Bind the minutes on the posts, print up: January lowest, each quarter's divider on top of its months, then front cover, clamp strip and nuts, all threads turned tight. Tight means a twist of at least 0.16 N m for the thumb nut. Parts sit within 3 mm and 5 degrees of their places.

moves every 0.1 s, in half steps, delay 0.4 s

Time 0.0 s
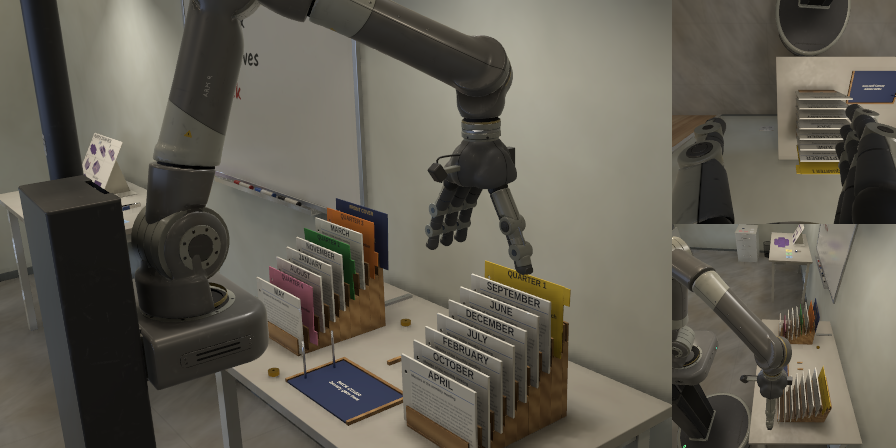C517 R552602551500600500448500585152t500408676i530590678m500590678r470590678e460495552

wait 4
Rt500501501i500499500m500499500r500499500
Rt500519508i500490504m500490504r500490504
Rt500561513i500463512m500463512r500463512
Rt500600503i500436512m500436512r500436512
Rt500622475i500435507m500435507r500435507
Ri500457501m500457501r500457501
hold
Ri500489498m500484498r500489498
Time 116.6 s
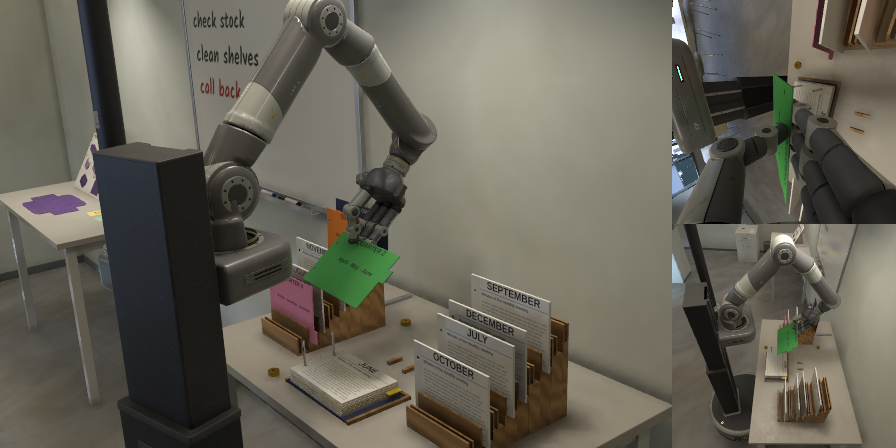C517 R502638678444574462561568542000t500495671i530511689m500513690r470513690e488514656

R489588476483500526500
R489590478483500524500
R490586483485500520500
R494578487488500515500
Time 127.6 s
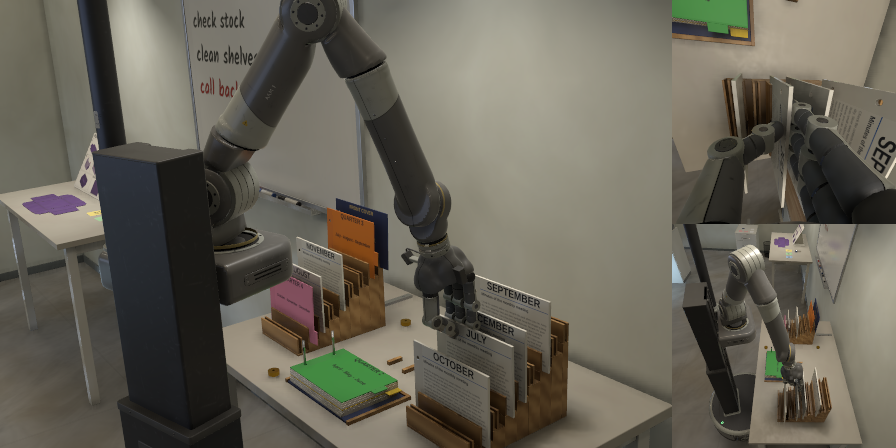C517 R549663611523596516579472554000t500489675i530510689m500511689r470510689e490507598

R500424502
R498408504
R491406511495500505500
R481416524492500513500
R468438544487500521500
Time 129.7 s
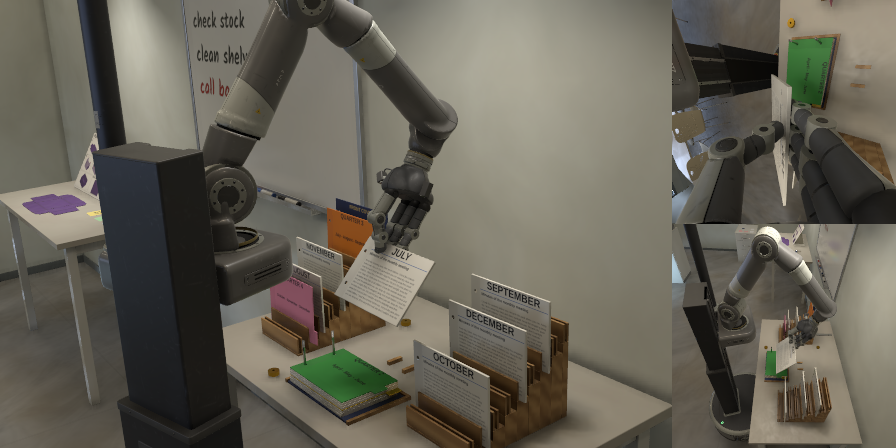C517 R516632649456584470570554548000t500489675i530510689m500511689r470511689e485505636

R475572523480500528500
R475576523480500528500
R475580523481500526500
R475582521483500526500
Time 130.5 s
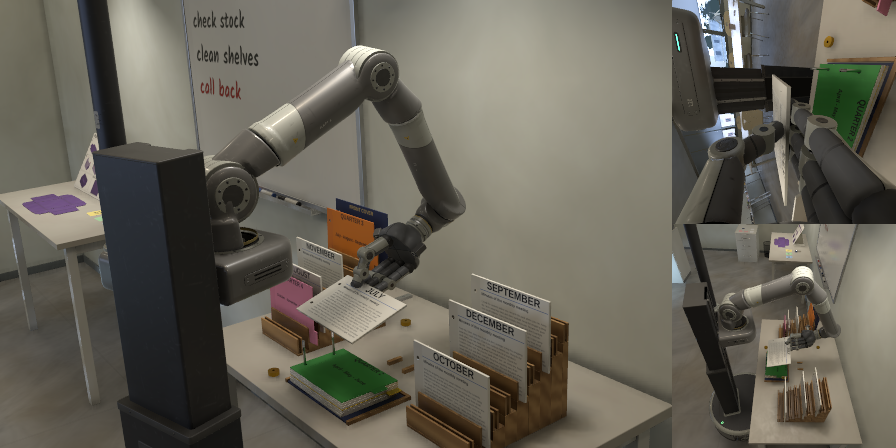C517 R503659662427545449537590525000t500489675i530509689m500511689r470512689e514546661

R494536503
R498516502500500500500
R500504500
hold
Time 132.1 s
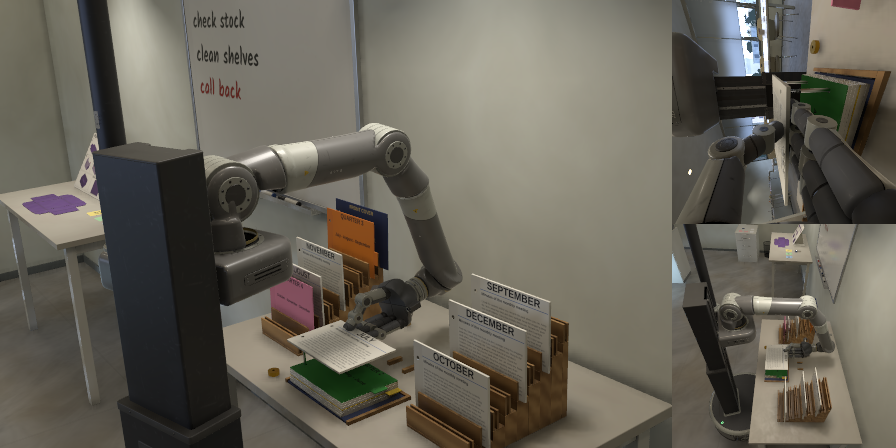C517 R498686667421522443521597509000t500489675i530509689m500511689r470512689e519585672

R500504498
hold
hold
hold
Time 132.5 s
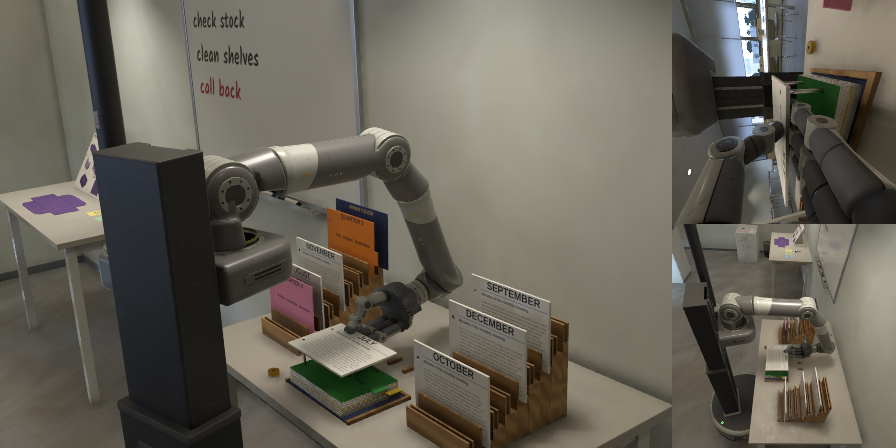C517 R498688667421522443521597509000t500489675i530509689m500511689r470512689e518587672

R500514500502500496500
R498530500505500493500
R498534500505500491500
R498528500505500491500
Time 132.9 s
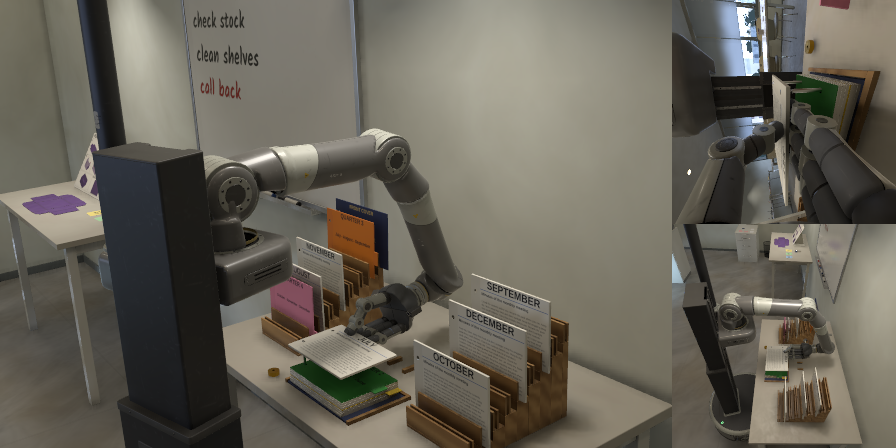C517 R498689667421522443521597509000t500489675i530509689m500511689r470512689e518588672

R498516502505500493500
hold
R502500500
hold
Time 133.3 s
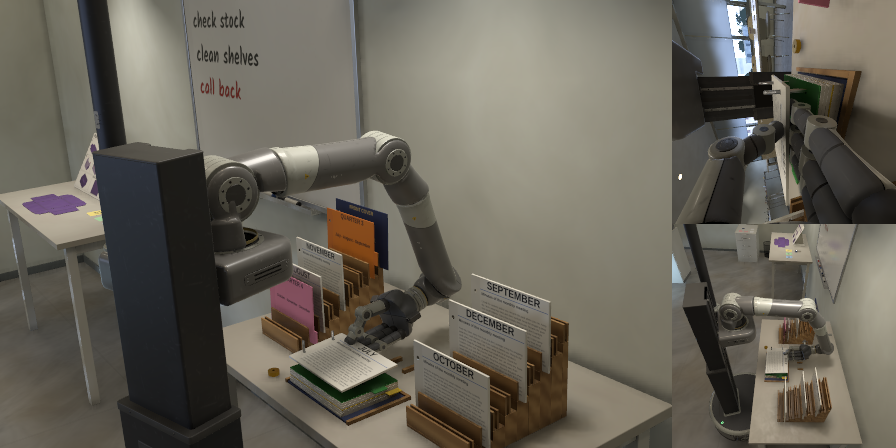C517 R498694667422527444525596512000t500489675i530509689m500511689r470513689e518589672

Rt500492500i500501500m500499500r500499500
Rt500494499i500501500m500499500r500499500
Rt500494498m500499500r500499500
Rt500495499i500499500
Rt500498501i500499500
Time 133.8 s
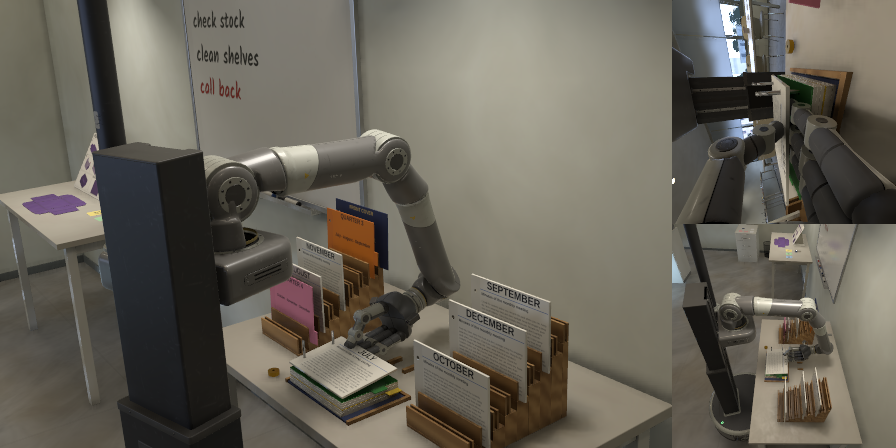C517 R498697667423531445528595514000t500489675i530509689m500511689r470513689e518588672

Rt500500501
hold
hold
hold
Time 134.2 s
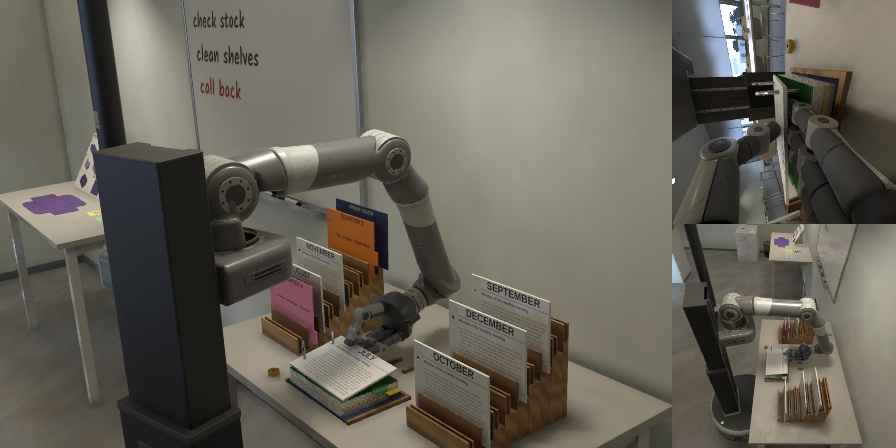C517 R498697667423531445528595514004t500483674i530510689m500511689r470513690e519588672

hold
R516500498
R533500496
R541500495
R541500493
R541500493
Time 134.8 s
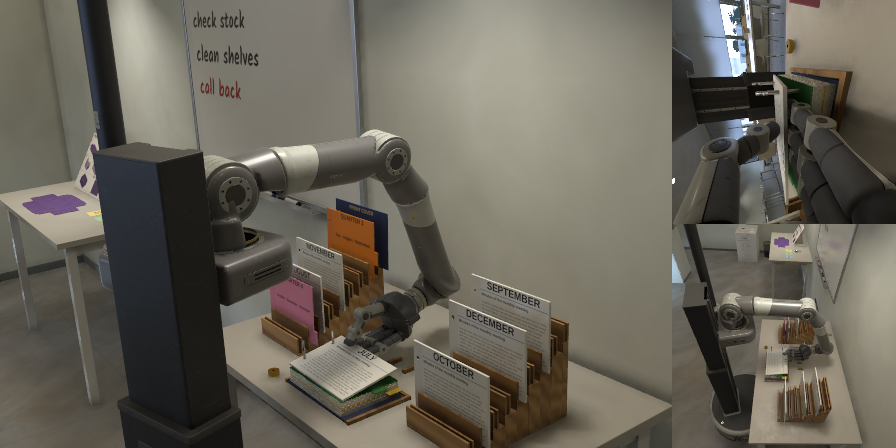C517 R498697667423531445528595514005t500483674i530509689m500511689r470513690e518588672

R539496495
R533484496503498494500
R523472497507498489500t500500501
R508450503512498485500t500499501
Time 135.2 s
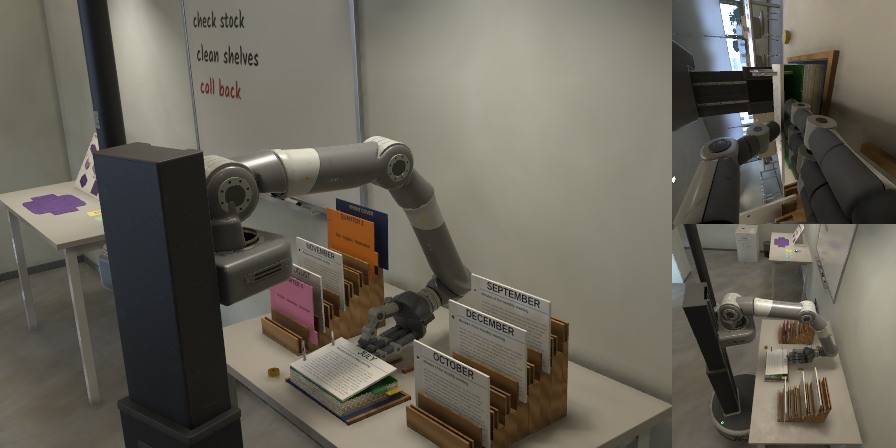C517 R506697666423531445528595514005t500482674i530509689m500511689r470513690e520592670

R493432507515500480500e503374476
R484422512517500478500e494358465
R478418515517500478500e480360467
R473416521517500476500m500501500
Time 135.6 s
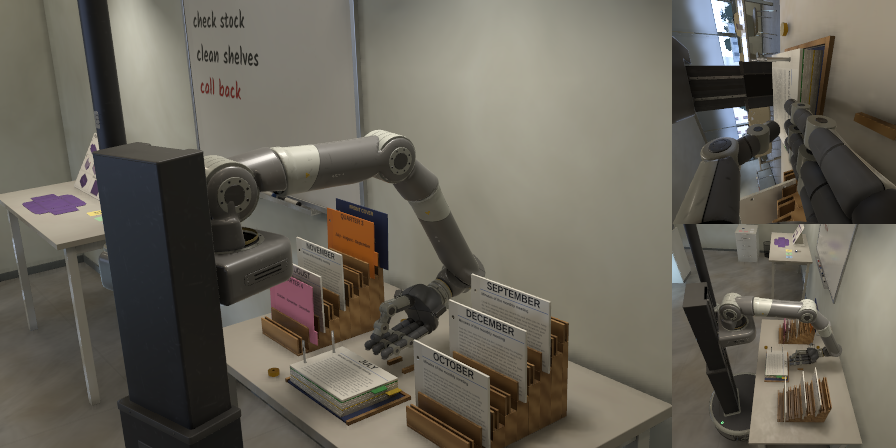C517 R514692665425537445533593517005t500482675i530509689m500510689r470512690e521588669

R469418524519498476500
R462428532519498476500m500501500
R459438539517500476500
R456450545519500476500
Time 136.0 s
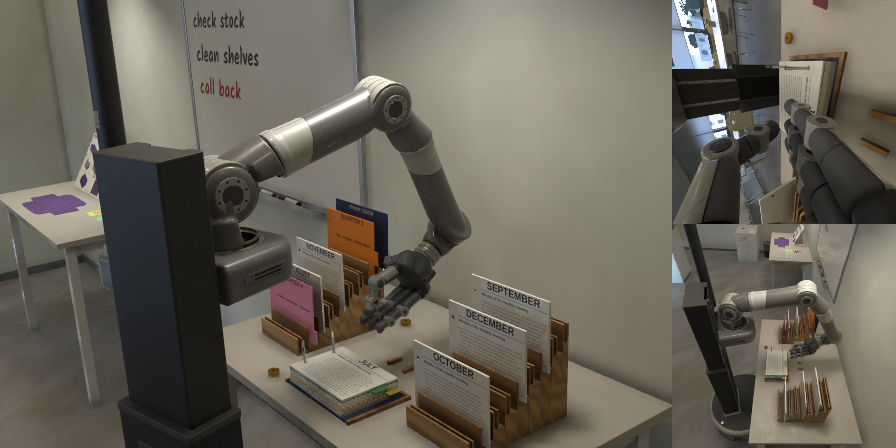C517 R510675668433556451549583529005t500482675i530509689m500510689r470512690e519559663

R454460549519500474500
R451468552519500474500
R449474556519500474500
R449480558519500474500
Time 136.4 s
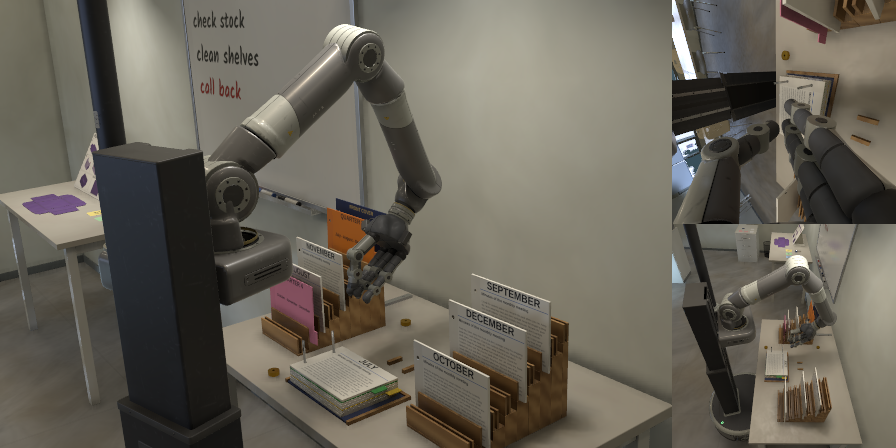C517 R503662675445572459561569539002t500482675i530509689m500507688r470512690e506532658

R448484560519500474500
R446488560519498476500
R446492560519498476500
R446494562521500474500
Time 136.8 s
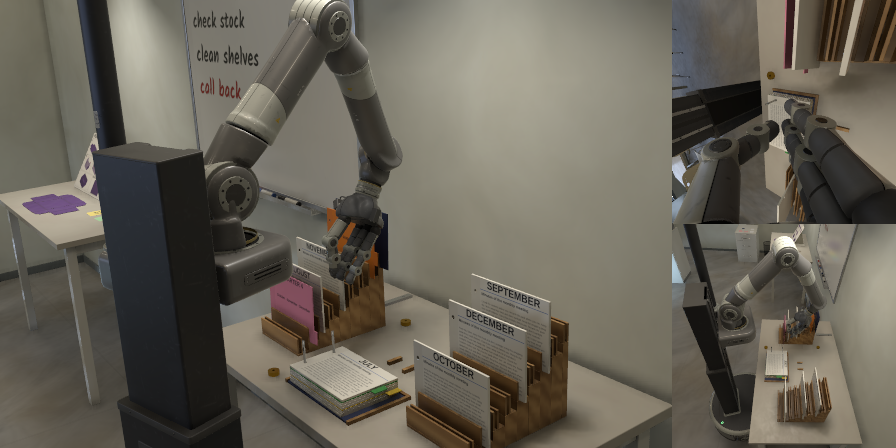C517 R493655687462587470573548548001t500482675i530509689m500506688r470512690e490515655

R446494562521500474500
R446496562519500474500
R446498562519500474500
R446500562519498474500e445494517
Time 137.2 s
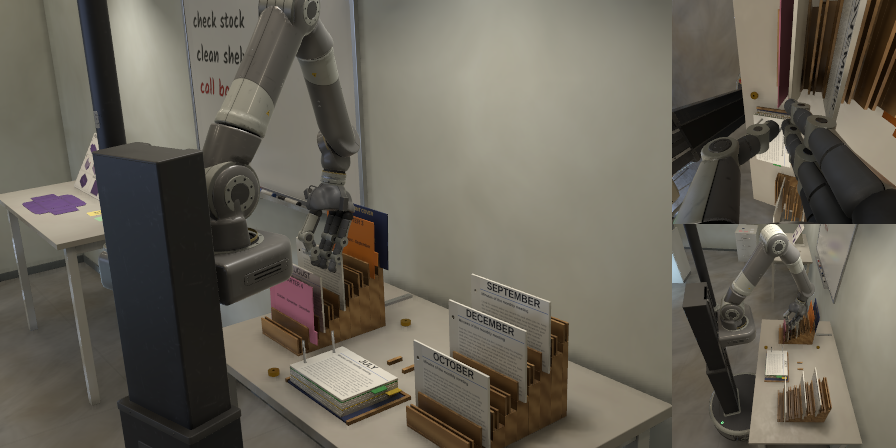C517 R480653702483597485581523555001t500482675i530509689m500506688r470512690e476507656

R446502562519498474500e453500520
R451504558519500476500e453504524
R455506551517500480500e452508528
R467510538514500486500e458508527
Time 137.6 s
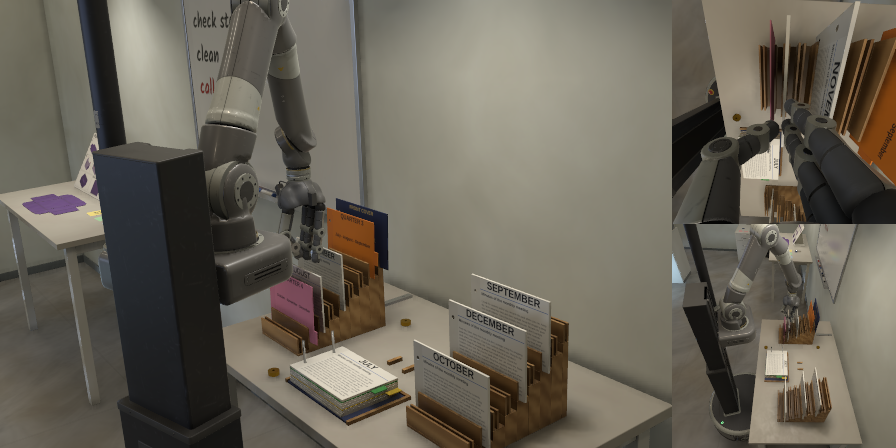C517 R468652716502600500583498556001t500482675i530509689m500506688r470512690e461503658

R481512524509500489500e465510522
R492508513
R498504504
hold
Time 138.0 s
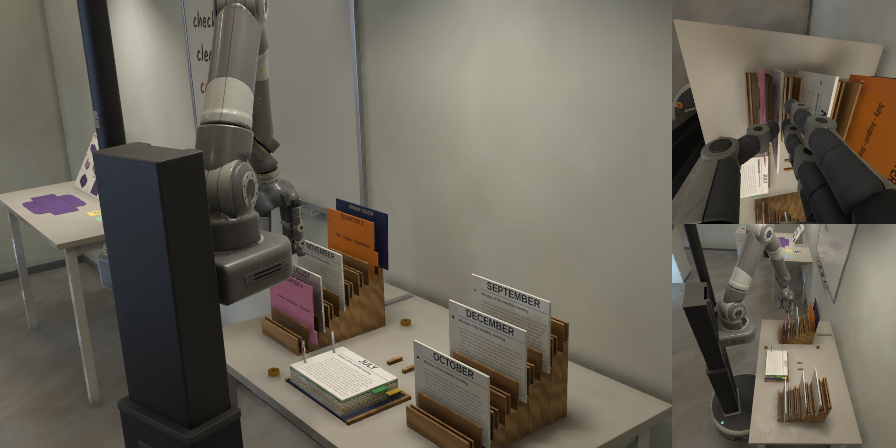C517 R458653729519597512580478556001t500482675i530509689m500506688r470512690e451504664

hold
hold
hold
hold
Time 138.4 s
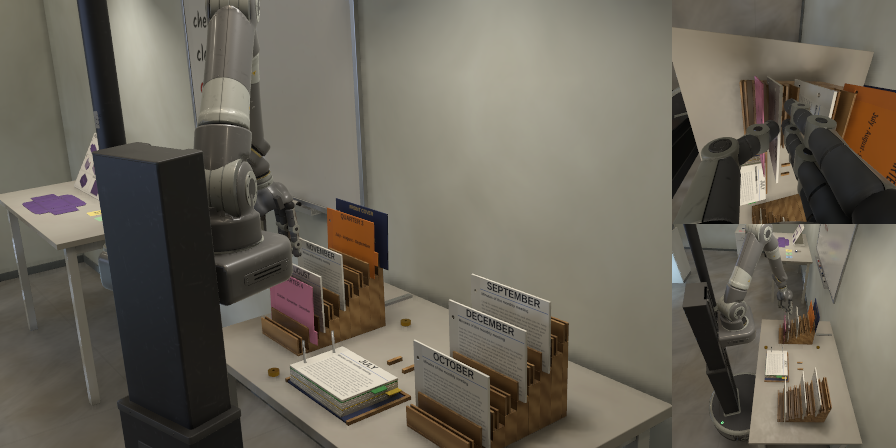C517 R456655732522596515579473555001t500482675i530509689m500506688r470512690e446506667

hold
hold
hold
hold
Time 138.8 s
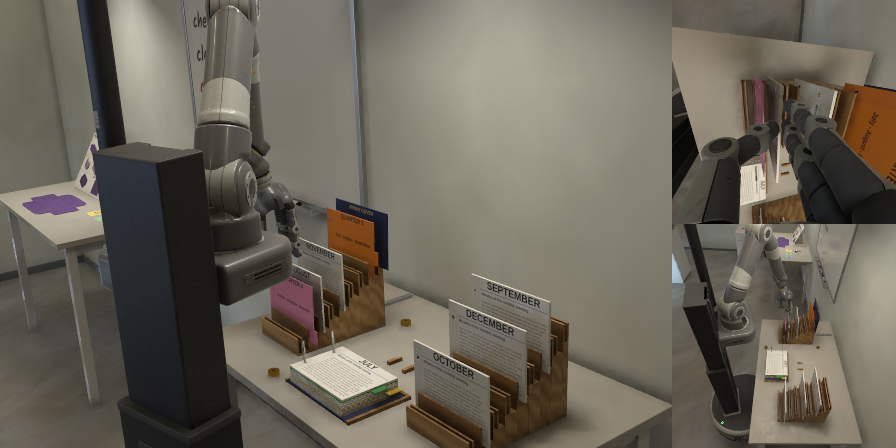C517 R456655731522596515579473555001t500482675i530509689m500506688r470512690e446506667

hold
hold
hold
hold
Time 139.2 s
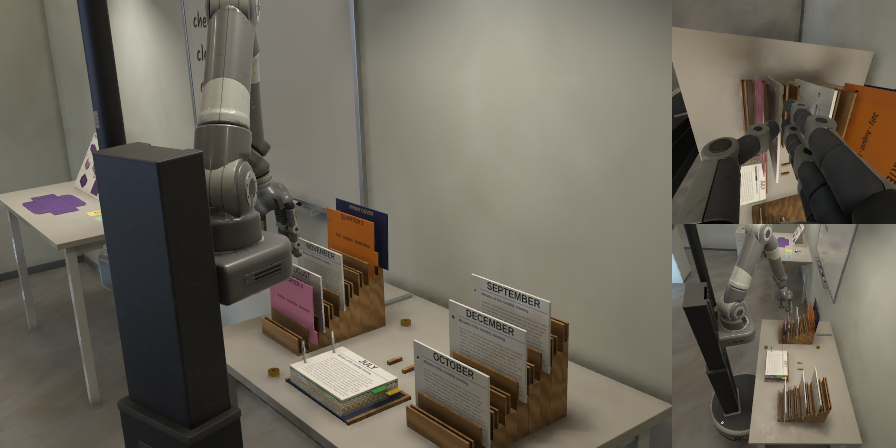C517 R456655731522596515579473555001t500482675i530509689m500506688r470512690e446506667

hold
hold
hold
hold
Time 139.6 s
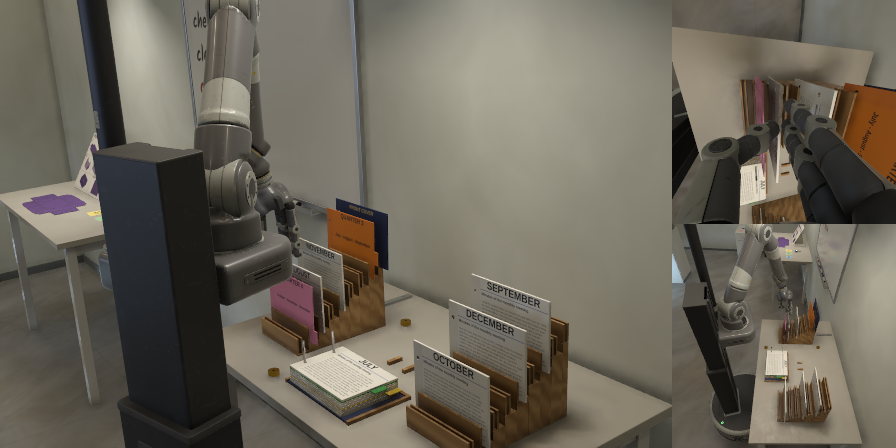C517 R456655731522596515579473555001t500482675i530509689m500506688r470512690e446506667

hold
hold
hold
hold
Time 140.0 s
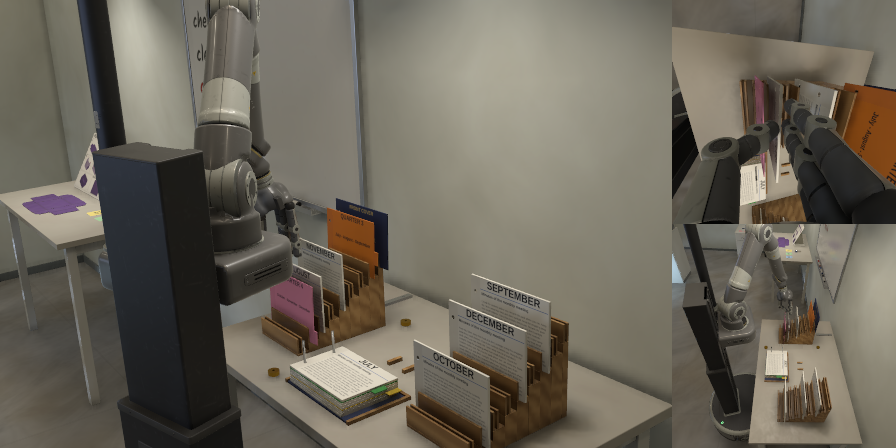C517 R456655731522596515579473555001t500482675i530509689m500506688r470512690e446506667

R504510497500504498500
R509520493500506498500
R509526495500504500500
R506526499502502500500
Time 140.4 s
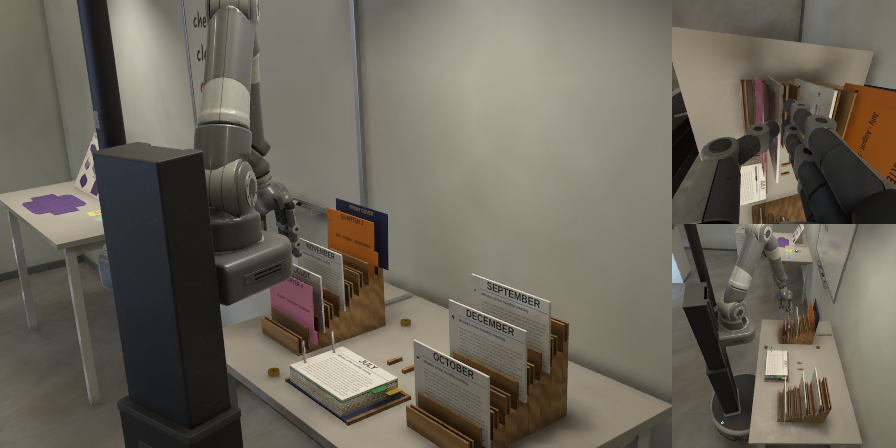C517 R456655731522596515579473555001t500482675i530509689m500506688r470512690e446506667

R502528498
R500528500
R498526500500496500500
R498522498500494500500t500500501
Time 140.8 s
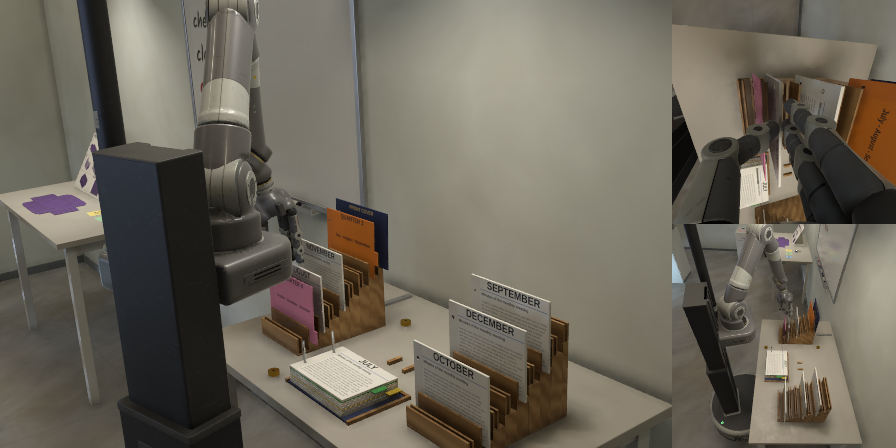C517 R458659731523596514581473552001t500482675i530509689m500506688r470512690e445507670

R498512498500496500500
hold
hold
Rt500508499
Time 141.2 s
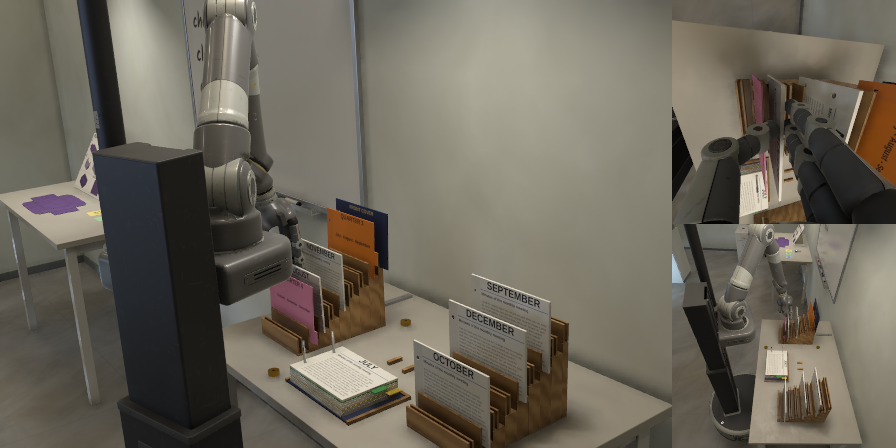C517 R458665731523596515580472553002t500481675i530509689m500507688r470512690e443510675

Rt500514495
Rt500515494
Rt500517492
Rt500517491
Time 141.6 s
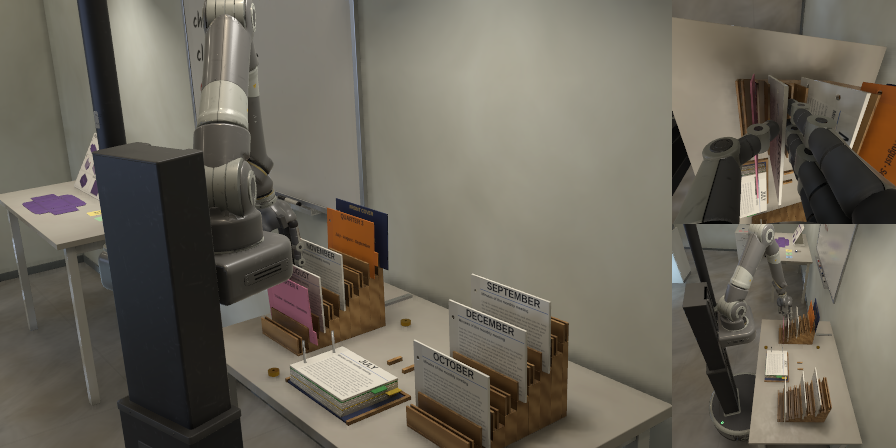C517 R458666730523596516579472554003t500481676i530509689m500508689r470512690e443511676

Rt500517490i500499500m500499500
Rt500517491m500497499
hold
Rt500514493i500495499m500493499
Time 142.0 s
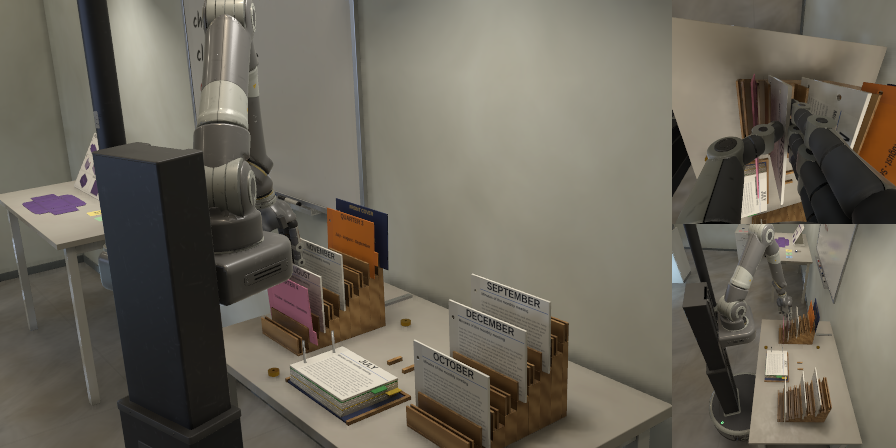C517 R457666730523596515579473554000t500489674i530510689m500512690r470512690e443511676

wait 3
R498500498
R496498498
R496498498
Rr500497499
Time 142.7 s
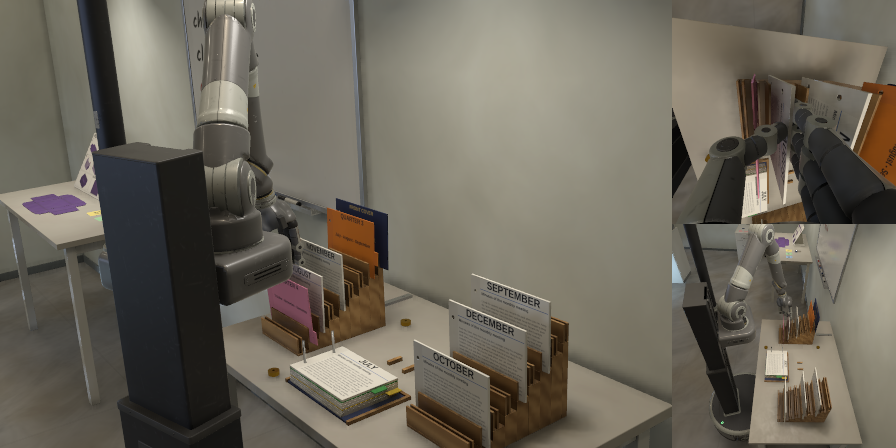C517 R457666730523596515579473554000t500493672i530514690m500514690r470514690e443511676

hold
hold
R500478498
R498452498
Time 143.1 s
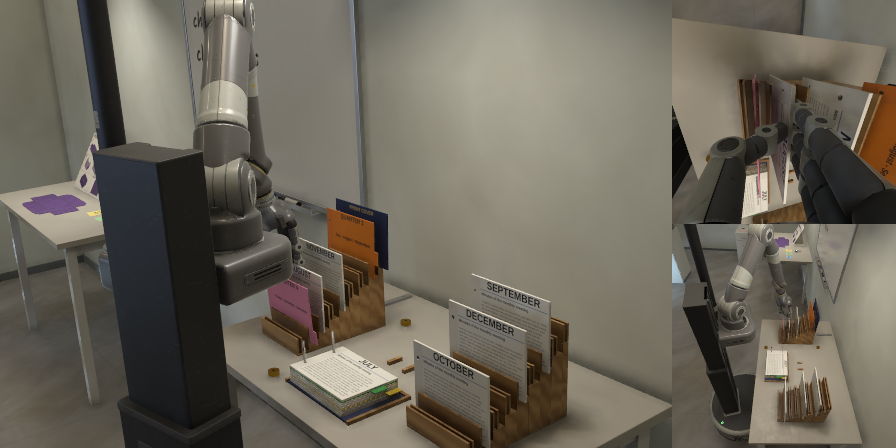C517 R457666730523596516579472554000t500494672i530514690m500515690r470515690e442511676

R500426498
R500410498
R500400500
R500398498
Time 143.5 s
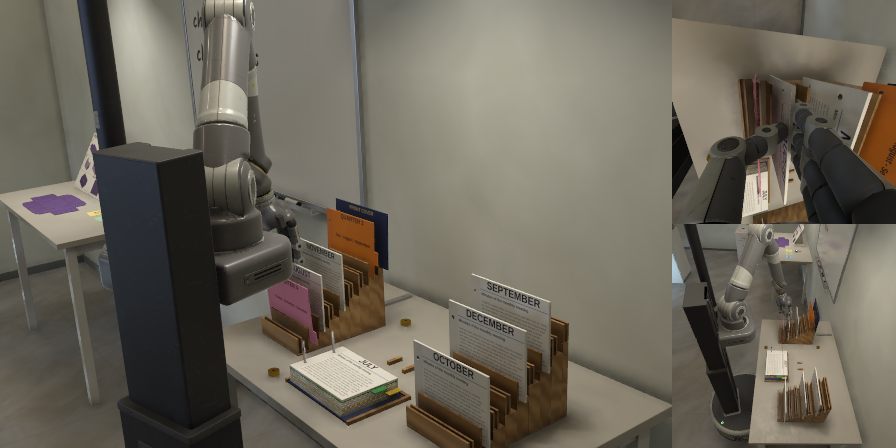C517 R457666730523596515579473554000t500494672i530514690m500515690r470515690e443510674

R507404493495500505500
R514420482491500511500
R526454469483500520500
R533486460480500528500
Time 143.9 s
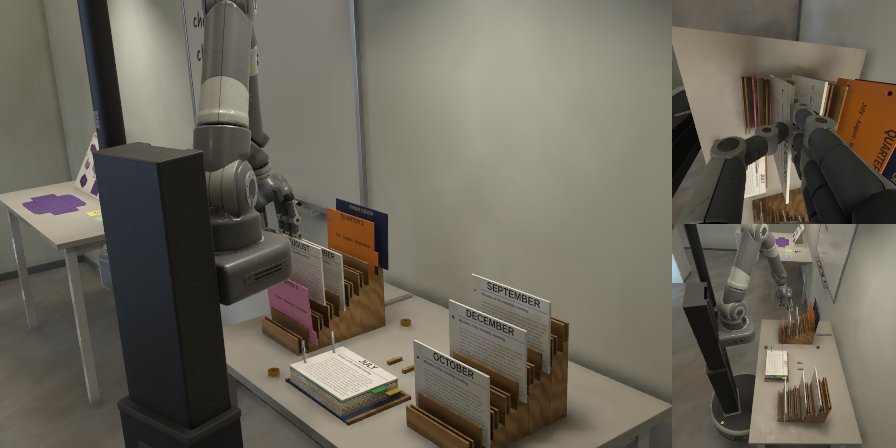C517 R457646730523596516579472554000t500494672i530514690m500515690r470516690e446501659

R536506456478500530500
R536514454478500530500
R536518454478500530500
R536520454480500530500
